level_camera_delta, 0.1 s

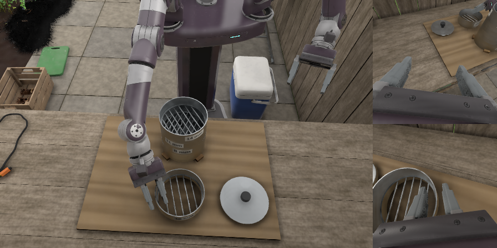R -79 761 264, 30 69 -65, -90 -1 -43, 32. L 393 619 600, -36 57 -74, -84 14 52, 94. Camera 826, 1 81 58, 100 -1 0

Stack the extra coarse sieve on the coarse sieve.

R500500500500500500468 L500500500500500500500
